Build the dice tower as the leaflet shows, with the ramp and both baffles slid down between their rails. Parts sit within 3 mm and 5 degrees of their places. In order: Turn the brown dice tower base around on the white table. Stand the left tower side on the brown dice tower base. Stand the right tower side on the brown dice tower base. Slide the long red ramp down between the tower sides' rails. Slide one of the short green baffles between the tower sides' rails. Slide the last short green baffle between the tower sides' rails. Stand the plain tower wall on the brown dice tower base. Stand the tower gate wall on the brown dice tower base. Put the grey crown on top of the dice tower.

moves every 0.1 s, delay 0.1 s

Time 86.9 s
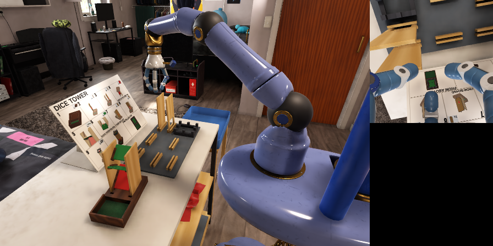C530 R472590491499600493420495441037t500474646i523514647m477513647e521526432

R504501521505493500500
R503502512503496500500
R501501506502498500500
hold
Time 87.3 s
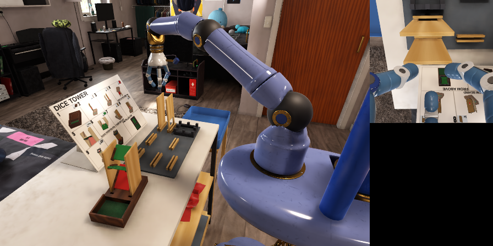C530 R473590499500600498426499433037t500474646i523514647m477513647e521529435

hold
hold
R501503500
R501508499
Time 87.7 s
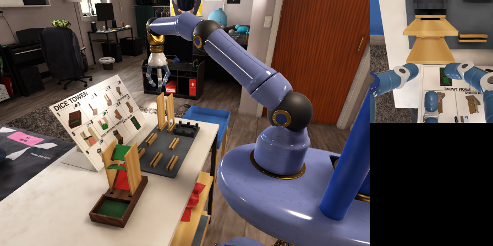C530 R473590499500600499426499433037t500474646i523514647m477513647e521529434

R502515499
R502521499501500501500
R502523500
R501521500t500502500i497498500m503498500
